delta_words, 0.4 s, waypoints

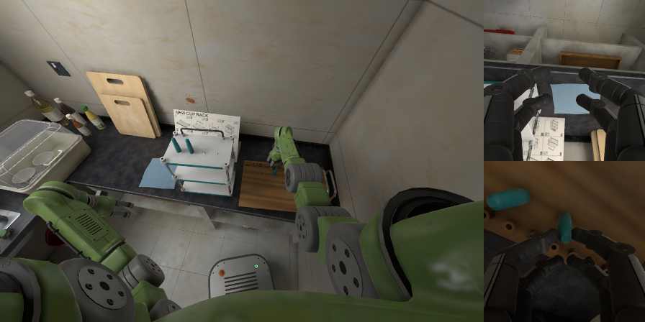R 199 802 542, 0 100 0, -91 0 -41, 12, tips 18 -13 147, 18 15 147, -18 10 145, -18 -9 145. L -485 645 218, 2 97 22, -99 0 11, 32, tips 18 24 146, 18 -24 147, -18 -24 146, -18 24 146. Base. Camera 892, 0 81 58, 100 0 0

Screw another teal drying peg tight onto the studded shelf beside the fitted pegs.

R up 11 tipaway 0 close 12t500511496i500485494m500493496r500509496 L right 0 tipaway 0 close 1t500500500i500500500m500501500r500499500 B500499500
